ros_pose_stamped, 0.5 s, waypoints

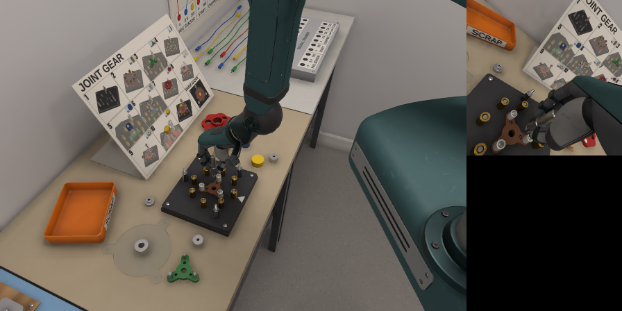R 402 357 100, 0 0 -100, 71 70 0, 11, tips 16 35 124, 24 61 125, 6 61 125. Base. Camera -177 401 733, 69 -11 -72, -15 -99 1
pose: {position: {x: 0.4021, y: 0.3570, z: 0.1005}, orientation: {x: 0.388, y: 0.922, z: 0.001, w: 0.001}}
gripper: {position: 0.0113}
thumb: {thumb_x: 0.0156, thumb_y: 0.0347, thumb_z: 0.1241}
index: {index_x: 0.0241, index_y: 0.0613, index_z: 0.1250}
middle: {middle_x: 0.0063, middle_y: 0.0607, middle_z: 0.1254}
base: {forward: 0.0000, left: 0.0000, turn_left: 0.000}

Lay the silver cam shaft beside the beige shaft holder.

pose: {position: {x: 0.5019, y: 0.3319, z: 0.0995}, orientation: {x: 0.460, y: 0.888, z: 0.000, w: -0.001}}
gripper: {position: 0.0000}
thumb: {thumb_x: 0.0157, thumb_y: 0.0467, thumb_z: 0.1203}
index: {index_x: 0.0226, index_y: 0.0564, index_z: 0.1230}
middle: {middle_x: 0.0061, middle_y: 0.0544, middle_z: 0.1229}
base: {forward: 0.0000, left: 0.0000, turn_left: 0.001}
